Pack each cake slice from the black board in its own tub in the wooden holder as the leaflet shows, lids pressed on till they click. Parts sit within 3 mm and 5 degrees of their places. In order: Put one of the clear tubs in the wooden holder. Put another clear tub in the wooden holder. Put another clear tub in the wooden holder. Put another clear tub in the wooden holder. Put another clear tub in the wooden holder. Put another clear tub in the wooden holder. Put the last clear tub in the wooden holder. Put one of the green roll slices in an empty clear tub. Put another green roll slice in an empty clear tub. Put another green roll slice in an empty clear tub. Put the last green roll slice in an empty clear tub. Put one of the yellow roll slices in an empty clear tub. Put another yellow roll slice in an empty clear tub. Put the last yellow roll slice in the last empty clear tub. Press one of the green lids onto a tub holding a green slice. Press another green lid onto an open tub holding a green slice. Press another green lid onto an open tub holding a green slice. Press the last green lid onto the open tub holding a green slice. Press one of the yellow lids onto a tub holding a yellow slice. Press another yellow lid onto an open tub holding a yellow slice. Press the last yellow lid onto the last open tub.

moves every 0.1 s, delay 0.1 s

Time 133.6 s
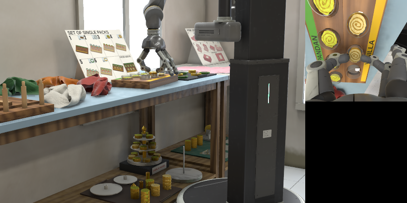C510 R498555768500600500591500459028t500470658i530605671m500522660r470605671e540396776

hold
hold
R500499500t500502499m500497498
R500498500t500501500m500499500
R500497500t500499500m500501500
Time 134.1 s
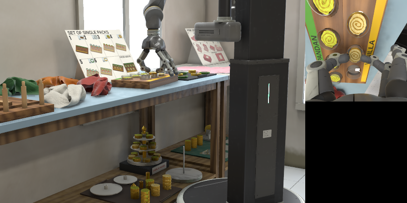C510 R498554768500600500591500459028t500470658i530605671m500522660r470605671e540396776

R500495500t500498500m500502500
R500492500t500496500m500504500
R501488500t500492501i500506496m500511500r500506496
R501484500t500490507i500512492m500517509r500513492
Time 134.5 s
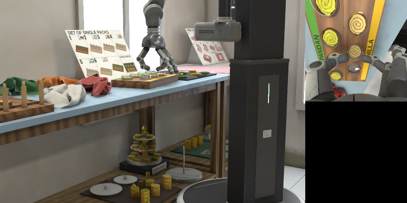C510 R498551768500600500591500459036t500466658i530606670m500527660r470606671e543394776

R501482501500501500500t500490510i500515490r500515490
R504481508500507500500i500512491m500509507r500512491
R509481517500515500500t500497504i500508494r500507494
R514486527499523500500t500497503
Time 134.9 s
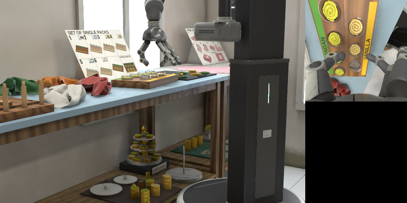C510 R500542772500600501586500449061t500457668i530622659m500541670r470621660e551389775

R517493535499529500500t500500501i500502498r500504496e516494502
R518498538500532500500t500501499i500502498
R519500538500533500500
R520500539500532500500r500504496
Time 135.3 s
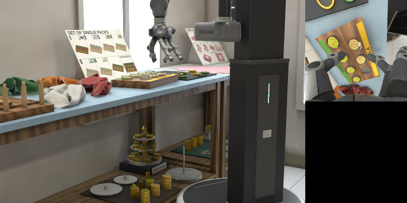C510 R508541788500600500552500415061t500456669i530622659m500541670r470621660e558387777

R519500540500532500500r500503497
R519500539500533499500
R520500538501533499500
R520500538501532500500i500503497r500503497
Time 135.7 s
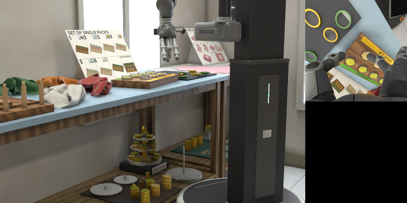C510 R516541806500600500503500400061t500457668i530622659m500541670r470620661e562387781

R519500538500532500500
R519500538500532499500
R519500539501532499500r500503497
R519499538501533500500i500504496
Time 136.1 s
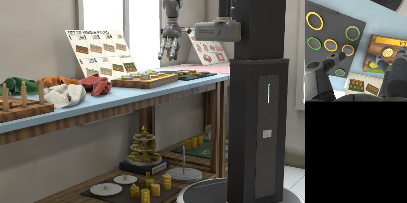C510 R525541823500600500454500411060t500457668i530622659m500541670r470619662e564389786

R520500538500533500500r500503497
R520500539500532500500r500506494
R519500538501532500500e498507510
R519500538501532500500e496508510
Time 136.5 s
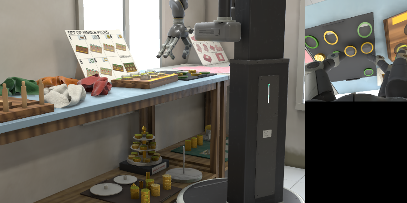C510 R534541840500600500416500446060t500457668i530622659m500541670r470618663e565392791

R519500538500532500500
R519501539500532500500
R520503538501533500500
R520505538501533499500
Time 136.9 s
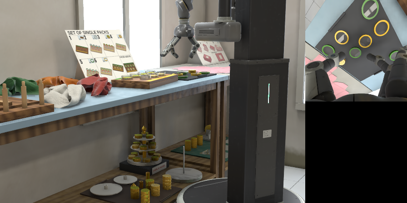C510 R542541858500600500400500495060t500457668i530622659m500541670r470619662e564397797

R519507538500532500500
R519511538500532500500
R519516537501531500500
R514521530501525500500
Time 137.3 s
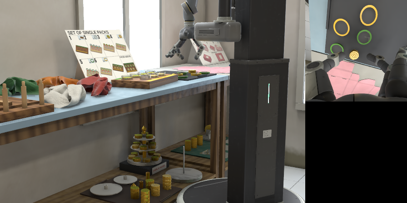C510 R551546875500600499410500544060t500457668i530622659m500541670r470619662e562406807

R510524521501518500500
R506521511501509500500
R503515504501503500500
R500507501
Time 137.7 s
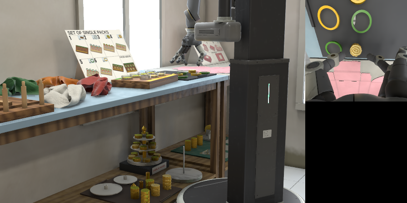C510 R554555881500600499419500559060t500457668i530622659m500541670r470619662e561414813

hold
R500500499
hold
hold
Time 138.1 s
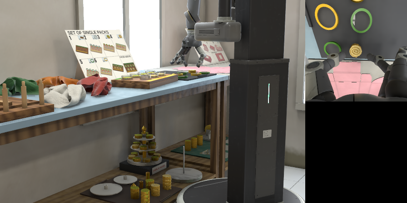C510 R554556881500600500419500559060t500457668i530622659m500541670r470619662e561414813

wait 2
R500508500t500504494i500503498m500495492
R500516500t500505492
R500517500m500495492
R499513500m500495497
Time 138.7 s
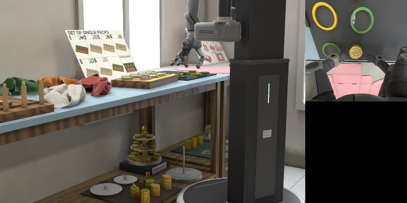C510 R554559881500600500419500559052t500461663i530623658m500537664r470619662e560417815

R500508500t500501498m500495498
R500503500t500501498m500495499
R500501500t500502499m500495500
Rt500503500m500495500
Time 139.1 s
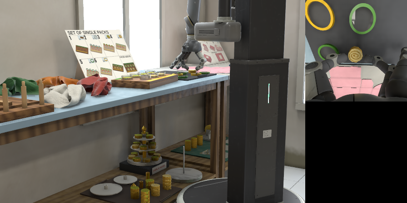C510 R554563881500600500419500559043t500464657i530625657m500531660r470619662e560419817

Rt500503501m500495500
Rt500503501m500495500
Rt500507500m500495500
Rm500495500
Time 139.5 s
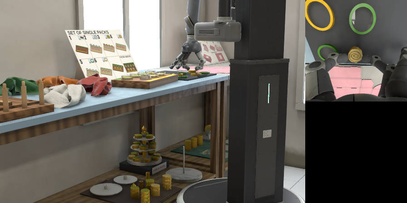C510 R554563881500600500419500559034t500467658i530625657m500525660r470619662e560419817

Rt500501499m500499499
Rt500502498i500496504m500495497r500503497
Ri500493506r500500499
R500499500t500503499i500493506m500495498r500498501
